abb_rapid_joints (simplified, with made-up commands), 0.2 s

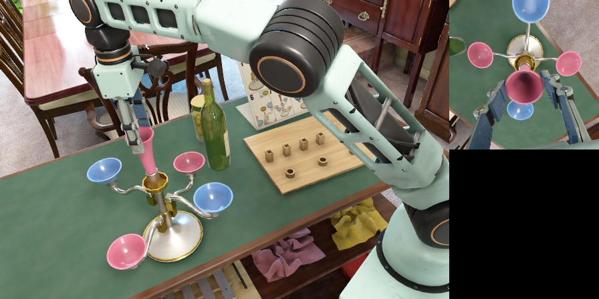R joints -41 36 -38 61 21 88 147, 570 203 369, 1 -1 -100, -66 75 -1, 60. Torso joints 428. Base. Camera -11 477 819, 57 -50 -65, -72 -69 -10
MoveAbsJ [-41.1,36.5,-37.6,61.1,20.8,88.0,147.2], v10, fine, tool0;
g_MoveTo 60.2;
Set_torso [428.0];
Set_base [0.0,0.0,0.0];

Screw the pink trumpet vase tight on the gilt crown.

MoveAbsJ [-41.1,36.4,-37.4,61.1,20.7,88.0,146.4], v20, fine, tool0;
g_MoveTo 72.4;
